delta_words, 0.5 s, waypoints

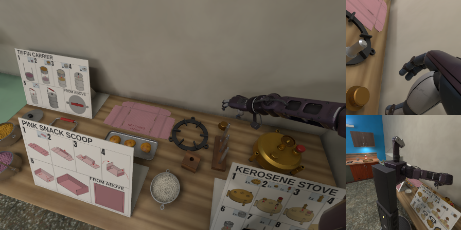R 257 553 455, 4 96 29, -78 -15 61, 52, tips 12 7 104, 20 71 105, 5 72 105, -8 34 56, -18 33 50. Base. Camera 692, 0 78 62, 100 0 0

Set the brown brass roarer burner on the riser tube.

R left 9 down 68 away 1 tipnear 17 cw 1 tipleft 2 open 1t500500500i500500500m500500500r500499499l500501499 B500500500
